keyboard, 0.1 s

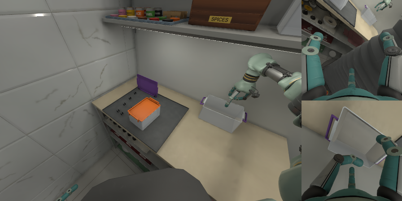R 515 452 494, 3 100 -2, -81 3 59, 95, tips 0 21 118, 63 36 147, -63 36 147. L -242 528 37, 69 33 64, 44 -90 -2, 142, tips 0 82 147, 71 -41 147, -71 -41 147. Base. Camera 640, 0 67 74, 100 0 0

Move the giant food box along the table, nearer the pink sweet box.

R> f4 thumb 0 0 -1
